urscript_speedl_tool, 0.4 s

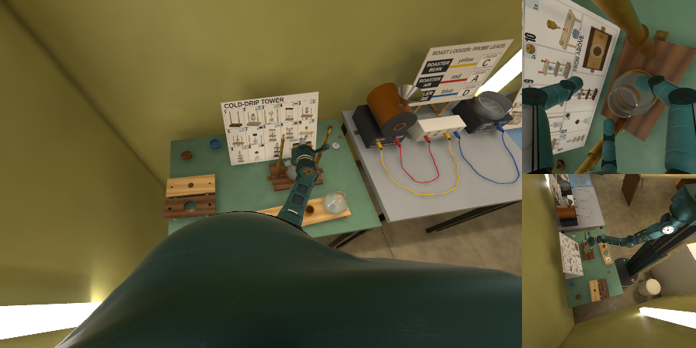R 163 820 520, 5 84 54, -8 54 -84, 81, tips 0 -48 153, 42 24 152, -42 24 153. Base. Camera 1680, 0 88 47, 100 0 0

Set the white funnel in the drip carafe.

speedl(in_tool([-0.015, 0.000, -0.121, -0.15, -0.02, -0.38]), a=5)
rq_move(113)
set_thumb([0.000, 0.000, 0.000])
set_index([0.000, 0.000, 0.000])
set_middle([0.003, -0.002, 0.002])
set_base([0.000, 0.000, 0.000])
